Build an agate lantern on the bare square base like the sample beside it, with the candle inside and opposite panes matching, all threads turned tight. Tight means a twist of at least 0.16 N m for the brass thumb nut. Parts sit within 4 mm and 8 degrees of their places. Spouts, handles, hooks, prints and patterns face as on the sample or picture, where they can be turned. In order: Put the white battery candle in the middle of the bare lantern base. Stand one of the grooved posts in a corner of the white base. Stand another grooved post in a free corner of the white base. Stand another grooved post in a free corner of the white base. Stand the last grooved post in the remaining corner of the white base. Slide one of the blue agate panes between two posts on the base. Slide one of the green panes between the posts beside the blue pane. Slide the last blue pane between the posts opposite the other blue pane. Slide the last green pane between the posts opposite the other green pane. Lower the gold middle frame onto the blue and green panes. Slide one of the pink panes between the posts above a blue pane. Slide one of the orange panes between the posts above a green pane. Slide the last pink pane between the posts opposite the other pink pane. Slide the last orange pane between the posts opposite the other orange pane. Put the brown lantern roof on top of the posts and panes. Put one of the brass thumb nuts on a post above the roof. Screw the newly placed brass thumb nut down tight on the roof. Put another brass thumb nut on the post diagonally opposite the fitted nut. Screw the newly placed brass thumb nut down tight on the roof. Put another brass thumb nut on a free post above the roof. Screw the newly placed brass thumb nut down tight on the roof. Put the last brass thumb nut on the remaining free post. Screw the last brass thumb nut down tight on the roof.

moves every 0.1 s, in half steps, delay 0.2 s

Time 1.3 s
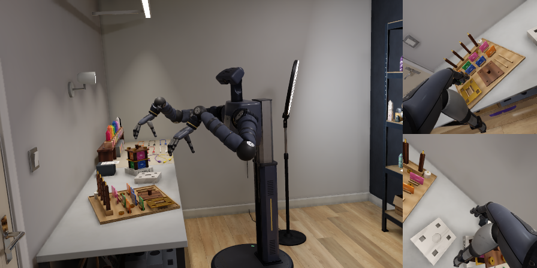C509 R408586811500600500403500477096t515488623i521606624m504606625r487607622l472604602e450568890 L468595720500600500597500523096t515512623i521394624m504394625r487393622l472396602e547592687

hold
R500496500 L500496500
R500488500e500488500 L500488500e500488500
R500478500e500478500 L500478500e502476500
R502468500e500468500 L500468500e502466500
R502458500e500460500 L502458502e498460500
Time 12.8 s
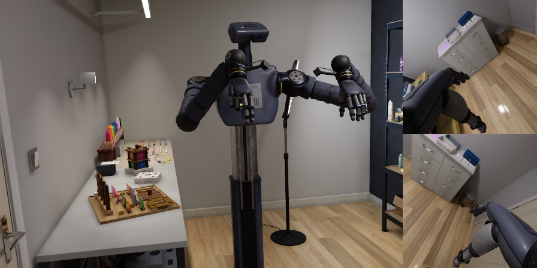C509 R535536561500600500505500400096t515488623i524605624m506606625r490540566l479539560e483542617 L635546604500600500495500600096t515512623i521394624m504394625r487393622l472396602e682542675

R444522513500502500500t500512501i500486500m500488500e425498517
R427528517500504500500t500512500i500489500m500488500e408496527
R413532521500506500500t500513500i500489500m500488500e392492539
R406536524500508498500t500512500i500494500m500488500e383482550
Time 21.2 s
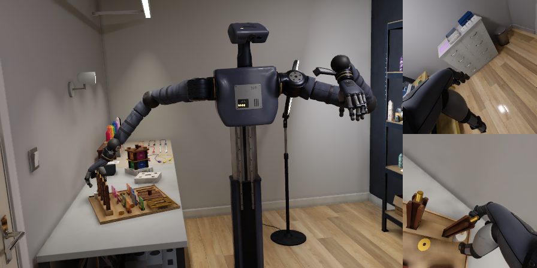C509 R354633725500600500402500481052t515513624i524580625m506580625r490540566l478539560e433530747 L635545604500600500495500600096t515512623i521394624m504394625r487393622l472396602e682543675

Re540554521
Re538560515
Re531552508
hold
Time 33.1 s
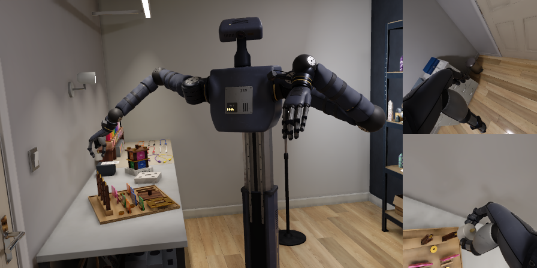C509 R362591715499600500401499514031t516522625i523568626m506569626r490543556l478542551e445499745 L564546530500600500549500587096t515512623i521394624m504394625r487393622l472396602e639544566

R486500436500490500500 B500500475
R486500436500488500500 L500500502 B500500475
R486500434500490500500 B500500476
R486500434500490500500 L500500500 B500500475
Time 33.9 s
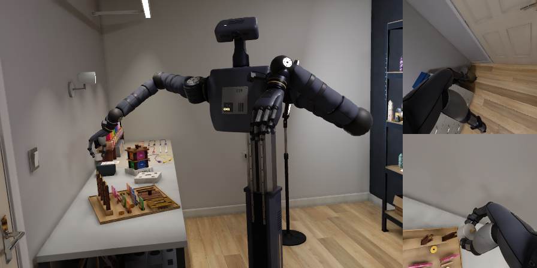C509 R362591715499600500401499515031t516522624i524568626m506569626r490543556l478542551e445505753 L542546529500600500561500579096t515512623i521394624m504394625r487393622l472396602e622544554

R484500435500490500500 B500500476
R486500436500490500500 B500500476
R486500436500490502500 B500500477
R486498438500490502500 L502500500 B500500477
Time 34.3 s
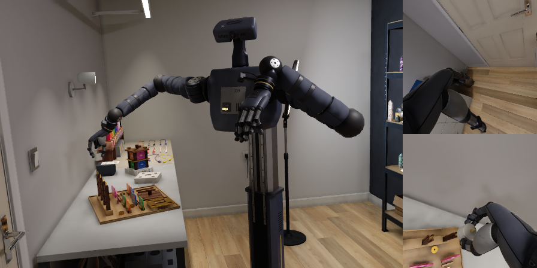C509 R362592714500600499401500514031t516522624i524567626m506569626r490543556l478542551e444509756 L532546530500600500567500574096t515512623i521394624m504394625r487393622l472396602e614544549

R488500438500490500500 B500500477
R487500440500490500500 L502500500 B500500478
R487500440500492500500 L502500498 B500500479
R487498440500492500500 L504500499500498500500 B500500479
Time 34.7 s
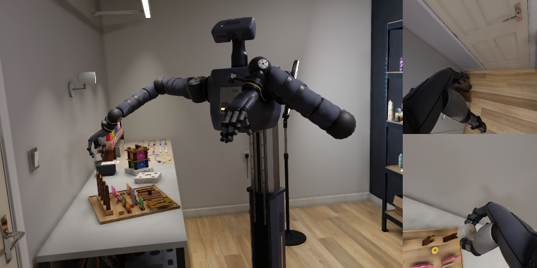C509 R362592714499600500401499514031t516522624i524567626m506569626r490543556l478542551e444512759 L523546532500600500572500569096t515512623i521394624m504394625r487393622l472396602e605544544

R487498442500492500500 B500500479
R489500444500490500500t499508499 B500500480
R489500446500490500500 L502500500 B500500481
R488500448500492500500 L504500499 B500500481
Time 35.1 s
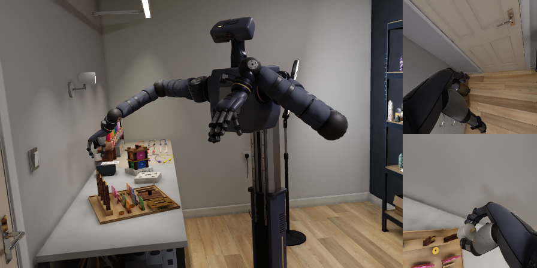C509 R362592713499600500401499513031t515522624i524567626m506569626r490543556l478542551e444515760 L514546534500600500576500565096t515512623i521394624m504394625r487393622l472396602e598544541

R488498448500492500500 B500500482
R490498450500492500500 L504500499 B500500483
R490500450500494500500 B500500484
R490500452500494502500 L504500499500498500500 B500500484
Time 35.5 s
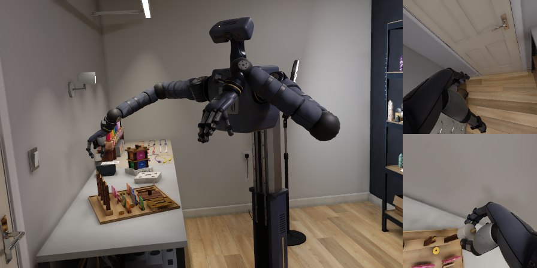C509 R361591712500600500401500513031t514522625i524567625m506569626r490543556l478542551e443518761 L508546536500600500579500561096t515512623i521394624m504394625r487393622l472396602e592544539

R491498457500494502500 B500500485
R491498461500494500500 L504498501 B500500486
R491500461500494500500 L504498499 B500500487
R493500463500494500500 L504500499 B500500488
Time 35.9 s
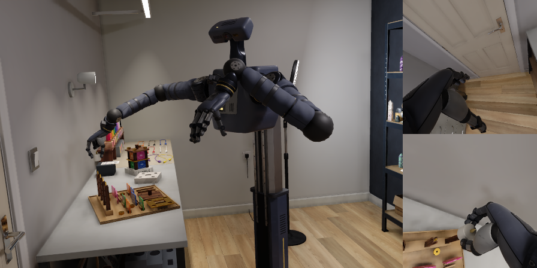C509 R361591711499600500401499513031t514522625i524567625m506569626r490543556l478542551e443521761 L502545538500600500581500558096t515512623i521394624m504394625r487393622l472396602e586544537

R494500465500494500500 L504500499 B500500489
R494500467500494500500 L506500499500498500500 B500500490
R494500469500496500500 B500500491
R496498471500496500500t501509498 L504500499 B500500492
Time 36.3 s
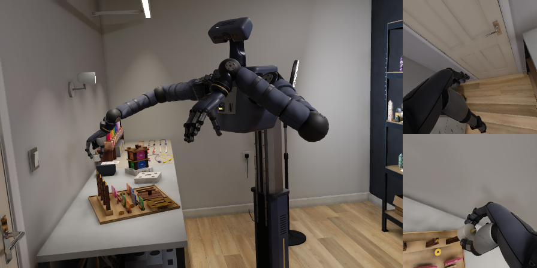C509 R361592709499600500401499512031t514522625i524567625m506569626r490543556l478542551e443523761 L499545539500600500583500556096t515512623i521394624m504394625r487393622l472396602e583543536

R495498475500496500500 L504500499 B500500493
R497500479500496500500 L504500499 B500500493
R496500481 L504500499500498500500 B500500494
R496500483500498500500 L504500499 B500500496
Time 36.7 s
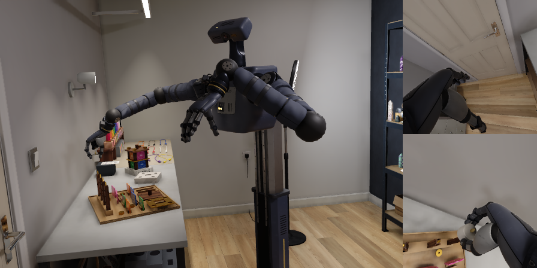C509 R361592708499600500401499511031t515522624i524567625m506569626r490543556l478542551e442524761 L496545540500600500584500554096t515512623i521394624m504394625r487393622l472396602e581543535

R498500486 L506500499 B500500497
R498498488500498500500 L506500497
R499498490
R499500492e495492495 L504500499500498500500
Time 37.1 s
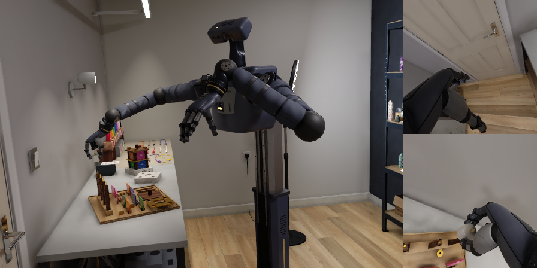C509 R360592707499600500401499511031t515522624i524567625m506569626r490543556l478542551e442525760 L496546540500600500584500554096t515512623i521394624m504394625r487393622l472396602e581543535

R499500494500498500500e495494495 L506500499
hold
hold
hold
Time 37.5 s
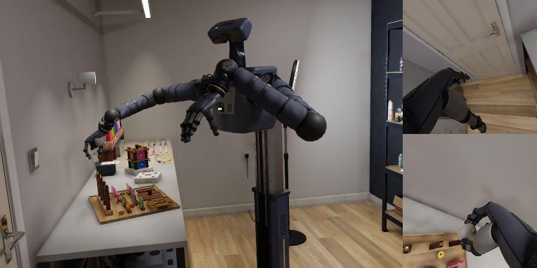C509 R360591706499600500400499510031t515522624i524567625m506569626r490543556l478542551e441524759 L497546539500600500584500555096t515512623i521394624m504394625r487393622l472396602e581543535

hold
Re502512500
Re506522503
R500500500e504524501
Re502524498
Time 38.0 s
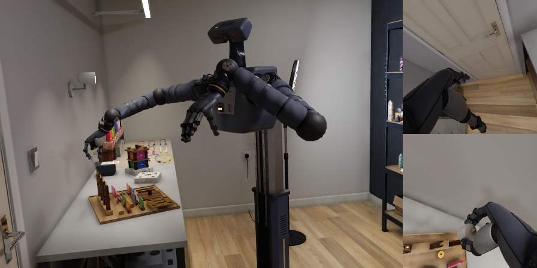C509 R360591705499600500400499510031t515522624i524567625m506569626r490543556l478542551e441527759 L497546539500600500584500555096t515512623i521394624m504394625r487393622l472396602e582543535

Rt502508499e506526501
Re508530501
Re506530499
Re506532497
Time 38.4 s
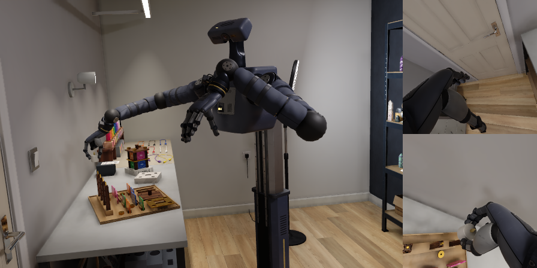C509 R360591705499600500400499510031t516522624i524567625m506569626r490543556l478542551e443533760 L497546539500600500584500555096t515512623i521394624m504394625r487393622l472396602e582543535

Re507536495
Re509536495
Re509542491
Re510548487
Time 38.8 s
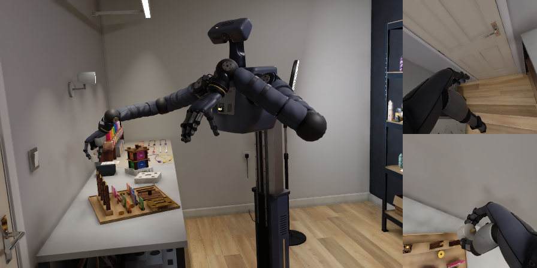C509 R360591705499600500400499510031t516522625i524567625m506569626r490543556l478542551e444540759 L497546539500600500584500555096t515512623i521394624m504394625r487393622l472396602e581543535

Re510552483
Re511554479
Re511556473
Rt500509498e512560467
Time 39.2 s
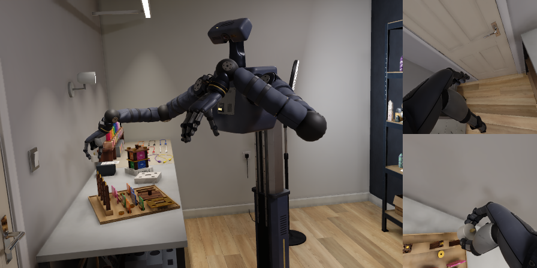C509 R360591706499600500400500510031t516522625i524567625m506569626r490543556l478542551e447551755 L497546539500600500584500555096t515512623i521394624m504394625r487393622l472396602e581543535

Re513560461
Re512560453
Re513556447
Re511554443
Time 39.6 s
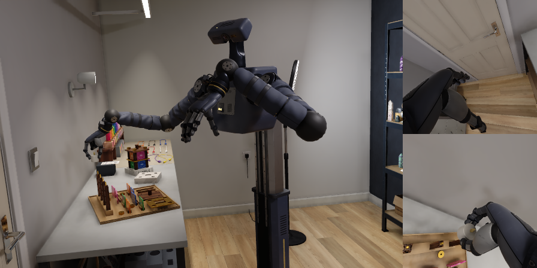C509 R360591706499600500400499510031t516522624i524567625m506569626r490543556l478542551e450564747 L497545540500600500584500555096t515512623i521394624m504394625r487393622l472396602e581543535

Re509544447
hold
hold
hold
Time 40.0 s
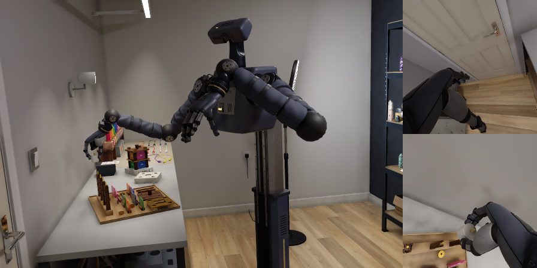C509 R360591705500600500400500510031t516522624i524567625m506569626r490543556l478542551e451573737 L497546539500600500584500555096t515512623i521394624m504394625r487393622l472396602e581543535

hold
Rt499508499e497486520
Re492466543
Re489452553
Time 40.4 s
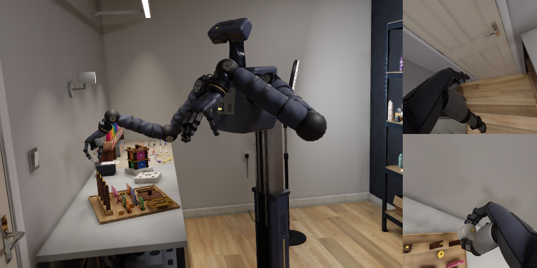C509 R360591705499600500400499510031t515522624i524567625m506569626r490543556l478542551e451572739 L497546539500600500584500555096t515512623i521394624m504394625r487393622l472396602e582543535

Re489448551
Re488446545
Re489444541
Rt501509498e488444535
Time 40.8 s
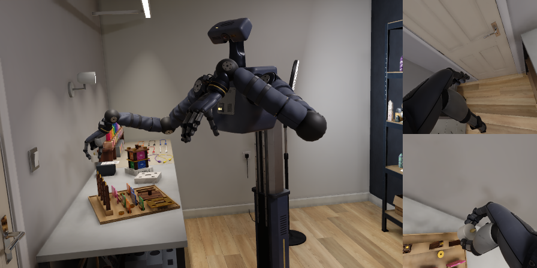C509 R360591706499600500400499510031t514522625i524567625m506569626r490543556l478542551e449561750 L497545540500600500584500555096t515512623i521394624m504394625r487393622l472396602e581543535

Re488446529
Re489446525
Re488448519
Re490454515
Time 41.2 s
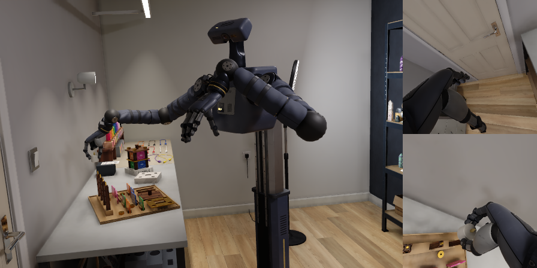C509 R360591705499600500400499510031t515522624i524567625m506569626r490543556l478542551e446549756 L497546539500600500584500555096t515512623i521394624m504394625r487393622l472396602e581543535

Re491456511
Re491458509
Re493464507
Re493466505
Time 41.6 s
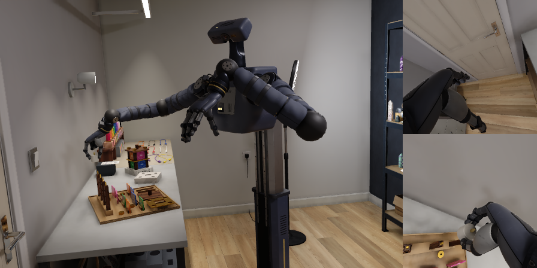C509 R360591706499600500400499510031t515522624i524567625m506569626r490543556l478542551e444539759 L497546539500600500584500555096t515512623i521394624m504394625r487393622l472396602e582543535

Re494468503
Re494472501
Re496476501
Re494476499
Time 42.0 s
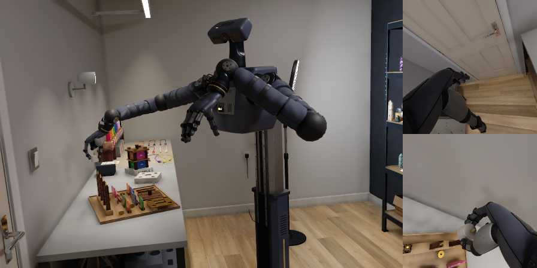C509 R360591706499600500400499510031t515522624i524567625m506569626r490543556l478542551e442532760 L497546539500600500584500555096t515512623i521394624m504394625r487393622l472396602e582543535

Re494474499
R501500504
R508506515e507484511
R518512533
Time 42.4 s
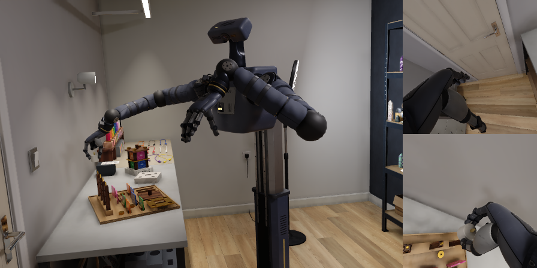C509 R360591706499600500400499510031t515522624i524567625m506569626r490543556l478542551e442527760 L497546539500600500584500555096t515512623i521394624m504394625r487393622l472396602e582543535

R526518552
R534526569
R538530579
R544532586
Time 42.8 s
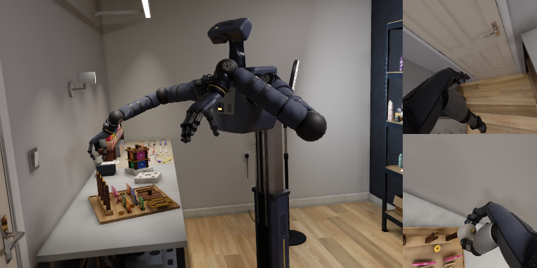C509 R365596716499600500400499510031t515522624i524567625m506569626r490543556l478542551e447524766 L497546539500600500584500555096t515512623i521394624m504394625r487393622l472396602e582543535

R545534590
R545534590
R543532590
R545534590
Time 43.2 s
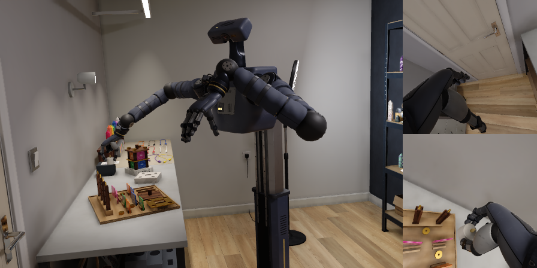C509 R375603736499600500400499510031t515522624i524567625m506569626r490543556l478542551e458517775 L497546540500600500584500555096t515512623i521394624m504394625r487393622l472396602e582543535

R545534590
R545534590
R543534592e527488513
R543534590e529494514
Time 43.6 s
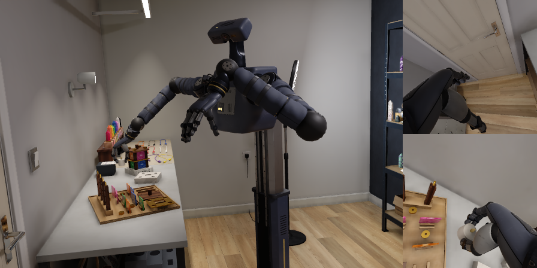C509 R384611756499600500400499509031t515522624i524567625m506569626r490543556l478542551e465511779 L497546540500600500584500555096t515512623i521394624m504394625r487393622l472396602e582543535

R543534588
R545534590
R545534590e529514514
R545534590e534526516
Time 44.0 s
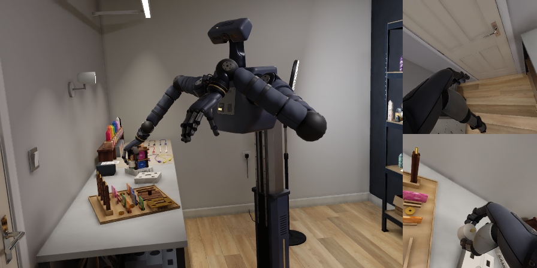C509 R394618776499600500400499509031t515522624i524567625m506569626r490543556l478542551e471510782 L497546540500600500584500555096t515512623i521394624m504394625r487393622l472396602e581543535

R545536588502500498500t502509499i499495499
R544536586502500498500t502508499e513528508
R537536573t501509499e502526500 Le502498500
R527534556500500500500t500508498i499496499e479518491
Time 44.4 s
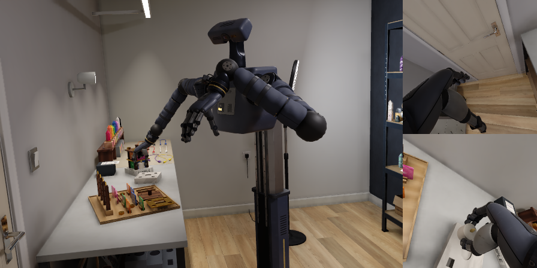C509 R404626795500600500400500509031t516522625i524567625m506569626r490543556l478542551e476516784 L497545540500600500584500555096t515512623i521394624m504394625r487393622l472396602e581543535

R516528532t500510498i499495499e450500482
R506522517t500508498i499496499e441498476
R505518509e456502480
R503510504
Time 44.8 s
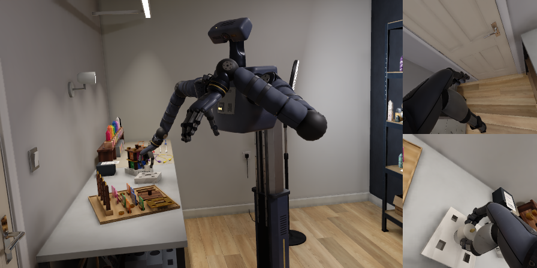C509 R408632804500600500400500509031t515522624i523567626m506569626r490543556l478542551e468518781 L497545540500600500584500555096t515512623i521394624m504394625r487393622l472396602e582543535

R502502502
hold
hold
R498510500502500502500
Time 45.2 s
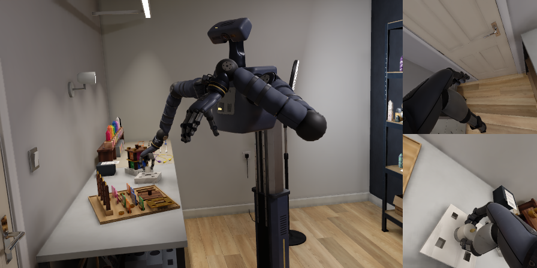C509 R408634805500600500400500509031t515522624i523567625m506569626r490543556l478542551e465519779 L497545540500600500584500555096t515512623i521394624m504394625r487393622l472396602e582543535

R496520499
R496522499
R498518502
R500514500
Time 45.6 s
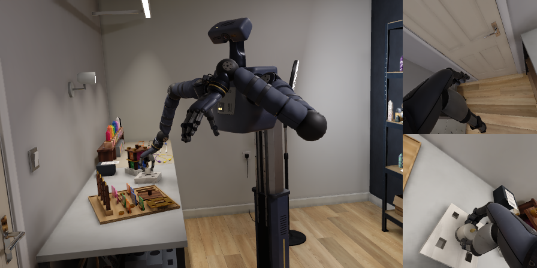C509 R407637805499600501400499509031t515522624i523567625m506569626r490543556l478542551e460521776 L497546539500600500584500555096t515512623i521394624m504394625r487393622l472396602e582543535

R502510500
R502508500
R500508500
hold
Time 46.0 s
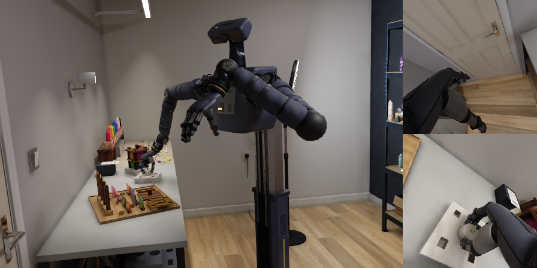C509 R408640805499600501400499509031t515522624i523567625m506569626r490543556l478542551e456524774 L497545540500600500584500555096t515512623i521394624m504394625r487393622l472396602e582543535

hold
hold
hold
hold
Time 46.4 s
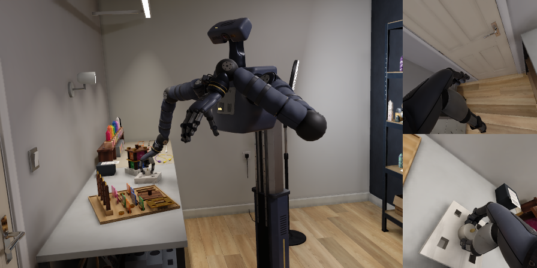C509 R407640805499600501400499509031t515522624i523567625m506569626r490543556l478542551e456525773 L497546540500600500584500555096t515512623i521394624m504394625r487393622l472396602e582543535

Rt500506499i500497499m500497499
Rt500502500i500499500m500499500
Rt500499500i500501500m500501500
R500500500500500502500t500498500i500502500m500502500
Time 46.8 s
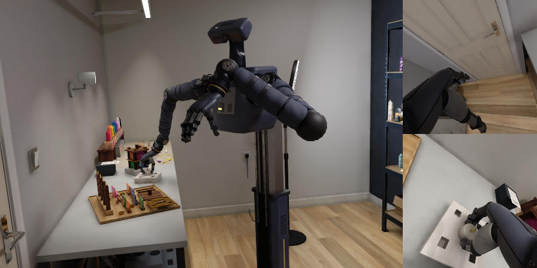C509 R407640805499600501400499509032t515522624i523567625m506569626r490543556l478542551e456525773 L497546539500600500584500555096t515512623i521394624m504394625r487393622l472396602e582543535

Rt500497500i500504500m500504500
R502500500500500500500t500496500i500505500m500505500
Rt500494500i500509500m500508500r500498504l501498502
Rt500496500r500499504l500499503
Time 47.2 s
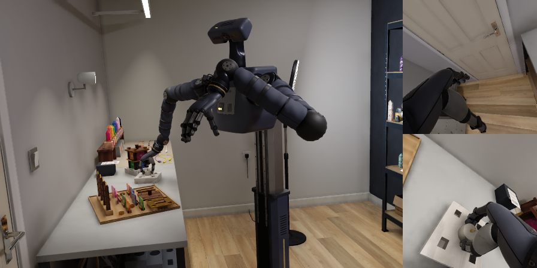C509 R408640805498600501400498509038t515519624i523571626m506573626r490543556l478542551e456525773 L497546540500600500584500555096t515512623i521394624m504394625r487393622l472396602e582543535

Rr500498507l501498506
Rl500499503
Rr500500504l500500502
Rr500500502l501499503
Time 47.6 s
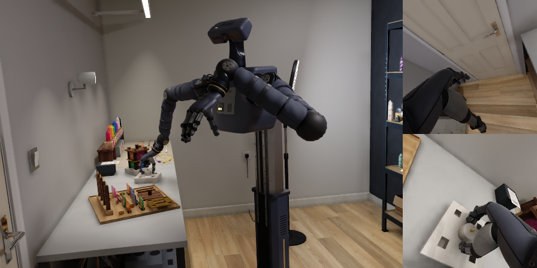C509 R408640805499600501400499509049t515515624i523578625m506579626r490541562l478540556e456525773 L497546539500600500584500555096t515512623i521394624m504394625r487393622l472396602e582543535

Rr500500502
hold
Rr500500502l500500501
R500498500
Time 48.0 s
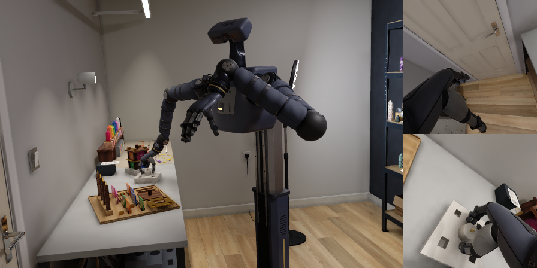C509 R408640805499600501400499509049t515515624i523578625m506579626r490541565l479539559e456525773 L497546539500600500584500555096t515512623i521394624m504394625r487393622l472396602e582543535

R500486498l500500501
R500470498
R500452500e543456530 Le498500500
R502438500e545448526
R502426500500498500500e546440522
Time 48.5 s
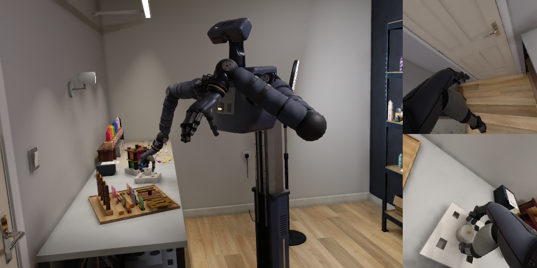C509 R407634804499600501400499510049t515515624i523578625m506579626r490541566l479539560e462519777 L497546540501600500584500555096t515512623i521394624m504394625r487393622l472396602e582543535

R499420492498494500500
R496412485500488500500
R495408477500486500500
R496412465498484500500
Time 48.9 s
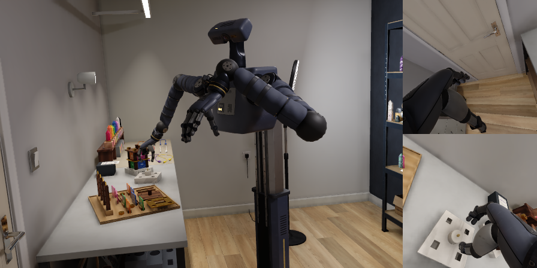C509 R407617803499600501400499505049t515515624i523578625m506579626r490541566l479539560e471504781 L497546540500600500584500555096t515512623i521394624m504394625r487393622l472396602e581543535

R495420457498486500500
R495434457498488500500
R497450461498490500500
R498470471
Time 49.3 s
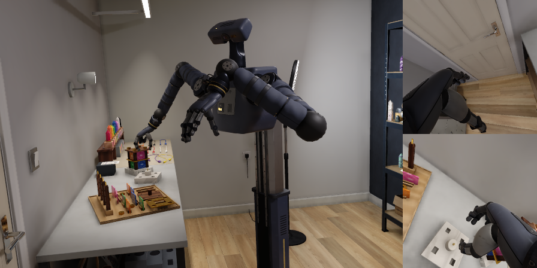C509 R407599795499600501400499495049t515515624i523578625m506579626r490541566l479539560e474489778 L497546539500600500584500555096t515512623i521394624m504394625r487393622l472396602e581543535

R496488481
R499498492
hold
hold
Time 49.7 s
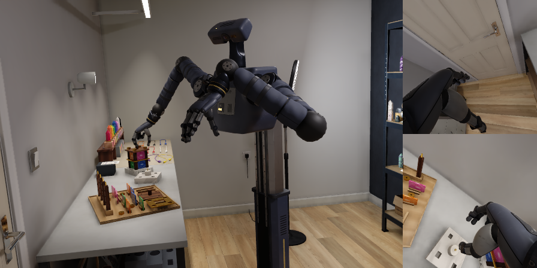C509 R406595790499600500400499492049t515515624i523578625m506579626r490541566l479539560e475485777 L497546539500600500584500555096t515512623i521394624m504394625r487393622l472396602e581543535

hold
R500500498
R499500496
R493500489494502501500
R489502478488506502500
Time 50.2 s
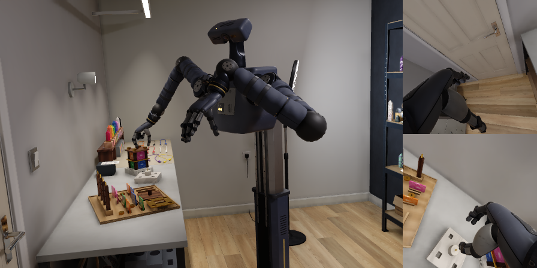C509 R406595790499600500400499492049t515515624i523578625m506579626r490541566l479539560e475485777 L497546539500600500584500555096t515512623i521394624m504394625r487393622l472396602e581543535

R482502465481510504500
R476500453473512503500
R469498444467516504500
R464496433461520505500e482512498
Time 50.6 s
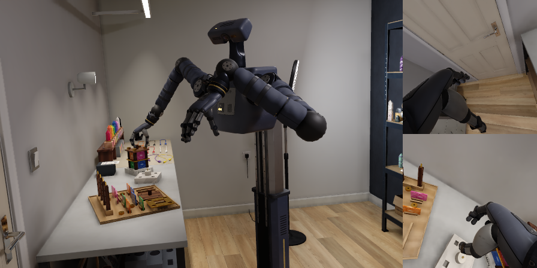C509 R402595782496599486400496499049t515515624i523578625m506579626r490541566l479539560e474486777 L497545540500600500584500555096t515512623i521394624m504394625r487393622l472396602e581543535

R459492422453522504500e476512495
R456490418447526503500e476518497
R453486411439528502500e476524497
R451478409434532500500e474528497
